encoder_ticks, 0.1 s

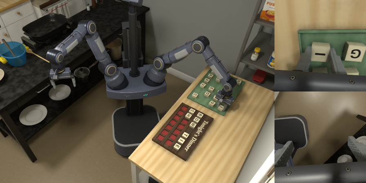R joints 60 -4 29 83 -15 90 -33, 312 -464 299, 0 0 -100, 0 -100 0, 110. L joints 37 32 -10 80 -10 55 -90, 399 562 30, 0 0 -100, -76 -65 0, 33. Torso joints 499. Base. Camera 1422 -132 1338, -69 7 -72, 12 99 -2
2734,2000,2376,2997,1878,3068,1676,110,2467,2408,1932,2961,1929,2670,1030,33,499,0,0,2048

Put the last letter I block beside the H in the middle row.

2735,1999,2376,2997,1878,3068,1676,110,2465,2401,1932,2960,1929,2679,1030,24,499,0,0,2048
